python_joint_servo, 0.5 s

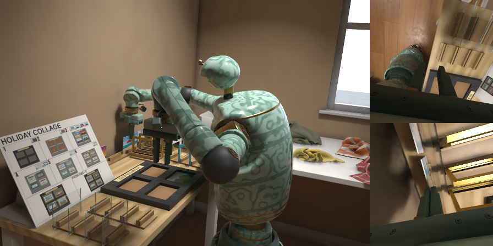R joints 113 48 -96 82 -121 107 -73, 611 -322 89, 3 -1 -100, -95 30 -3, 1. L joints 157 88 -102 133 -129 157 57, 325 371 236, 1 0 -100, 96 -29 0, 26. Torso joints 182. Base. Camera 151 1371 605, 11 -96 -24, -99 -12 6
right.servo_j([1.966, 0.840, -1.684, 1.428, -2.106, 1.860, -1.275])
right.gripper.move(0.001)
left.servo_j([2.738, 1.542, -1.774, 2.328, -2.245, 2.746, 0.995])
left.gripper.move(0.026)
torso.move(0.182)
base.move(0.000, 0.000, 0.000)

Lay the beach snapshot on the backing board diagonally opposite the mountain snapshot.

right.servo_j([2.071, 0.832, -1.699, 1.416, -2.098, 1.964, -1.333])
right.gripper.move(0.000)
